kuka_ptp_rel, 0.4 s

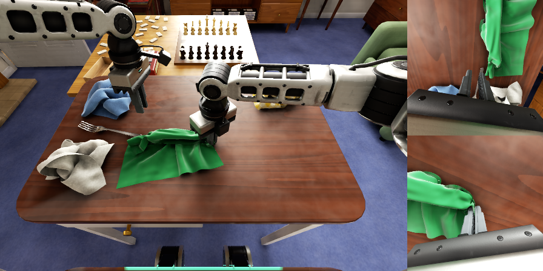R joints 74 18 -94 92 74 -82 41, 417 -24 814, 1 0 -100, 58 -82 0, 3. L joints 97 33 -111 83 105 -79 -53, 478 172 891, -15 0 -99, -97 17 14, 16. Torso joints 397. Base. Head 0 54. Camera 113 0 1260, 58 0 -81, 0 -100 0

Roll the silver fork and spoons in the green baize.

R: PTP_REL {A1 1.98, A2 0.57, A3 -1.69, A4 0.85, A5 1.80, A6 1.19, A7 -14.83}
R: GRIP(0.1)
